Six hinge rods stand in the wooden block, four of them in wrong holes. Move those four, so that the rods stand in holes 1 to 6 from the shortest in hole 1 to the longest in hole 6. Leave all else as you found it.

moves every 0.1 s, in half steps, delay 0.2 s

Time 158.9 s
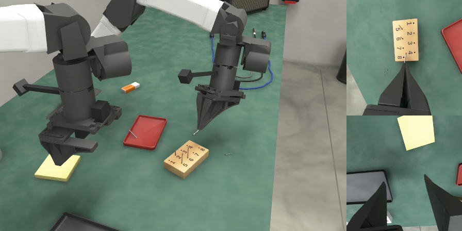C535 R449604363498600498535502594075 L516613395490594466445523580001

L489486492505528464500
L489490492505526464500
L489494492503526464500
L487496492503528464500
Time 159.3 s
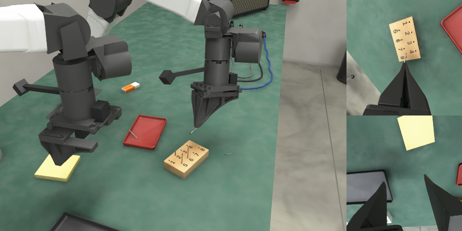C535 R449604363498600498535502594075 L514611394504595470464530589001

L489498492505528464500
L489500492506528462500
L489502492506526462500
L489502494505526464500
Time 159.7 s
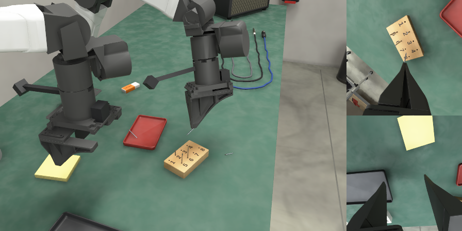C535 R449604363498600498535502594075 L512610392519594471486532594001

L491502495505526464500
L491502495503528464500
L489504494503528464500
L488504496505528464500
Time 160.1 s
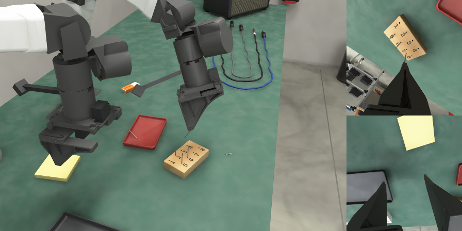C535 R449604363498600498535502594075 L510611391534589469507530595001

L490506497506528462500
L490506497506526462500
L490506497505526464500
L490506497505526464500
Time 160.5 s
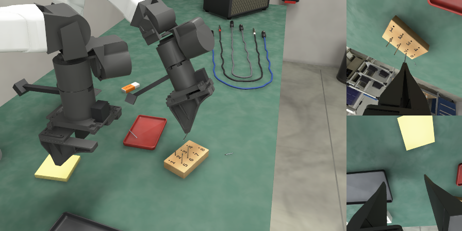C535 R449604363498600498535502594075 L509612390547581465529524593001

L492506499505528464500
L490508498503528464500
L490508498503528464500
L490508498505526464500
